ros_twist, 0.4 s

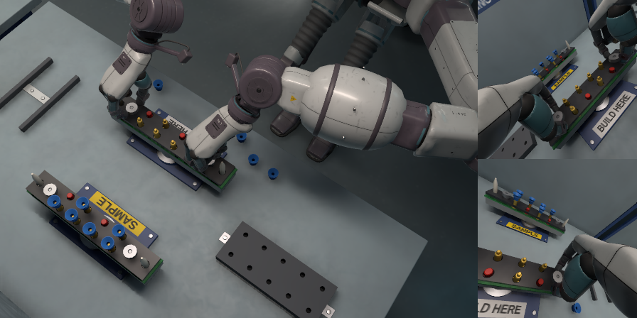R 753 -140 103, -1 -2 -100, 97 -25 -1, 14, tips 17 34 153, 24 82 154, 9 55 79. L 743 89 101, 1 0 -100, -97 26 -1, 13, tips 28 -36 153, 23 -82 154, 9 -56 79. Base. Camera 1088 428 1058, -36 -27 -89, -63 78 2

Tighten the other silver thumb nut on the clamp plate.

right_twist: {linear: {x: 0.001, y: 0.001, z: -0.001}, angular: {x: 0.01, y: 0.00, z: 1.56}}
right_gripper: {position: 0.013}
right_thumb: {thumb_x: 0.008, thumb_y: 0.007, thumb_z: 0.003}
right_index: {index_x: -0.003, index_y: 0.002, index_z: 0.005}
right_middle: {middle_x: -0.003, middle_y: -0.002, middle_z: 0.036}
left_twist: {linear: {x: -0.001, y: -0.001, z: 0.005}, angular: {x: -0.01, y: -0.01, z: 1.59}}
left_gripper: {position: 0.014}
left_thumb: {thumb_x: -0.015, thumb_y: 0.008, thumb_z: 0.001}
left_index: {index_x: 0.001, index_y: 0.003, index_z: 0.003}
left_middle: {middle_x: 0.000, middle_y: 0.005, middle_z: 0.035}
cmd_vel: {linear: {x: 0.000, y: 0.000}, angular: {z: 0.000}}
